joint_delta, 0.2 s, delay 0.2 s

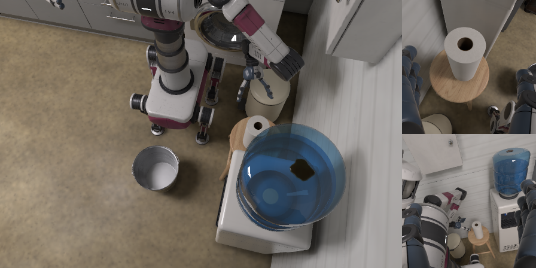R joints 143 72 86 116 -8 -52 62, 313 -129 1539, 4 99 -16, 99 -6 -14, 126, tips 0 -75 145, 23 74 147, 0 74 147, -23 74 147. L joints 51 55 13 120 -39 103 74, 160 436 779, 72 26 -64, 34 -94 0, 126, tips 0 76 145, 23 -74 147, 0 -74 147, -23 -74 147. Torso joints 299. Camera 909 394 2211, -33 -11 -94, -22 97 -3

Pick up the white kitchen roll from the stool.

L497493526477532476514500
